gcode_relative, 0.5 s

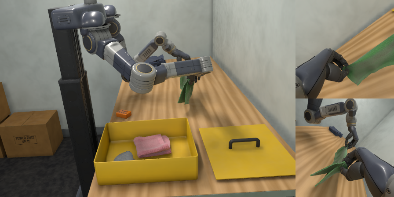R 494 -68 178, -4 43 -90, -9 90 43, 2, tips 18 42 122, 22 59 125, 4 58 125, -13 53 122, -28 55 109. L 491 153 172, 8 0 -100, -100 -4 -8, 0, tips 16 -42 122, 21 -59 125, 4 -56 125, -13 -52 121, -28 -54 110. Base. Camera 325 -1381 639, -4 93 -38, 100 1 -8

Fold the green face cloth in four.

T1 G91 G1 X-1.4 Y-1.1 Z2.0 A0.0 B0.0 C0.0 S0.0
T2 G91 G1 X-1.3 Y0.1 Z5.4 A0.0 B-0.9 C-0.5 S0.0
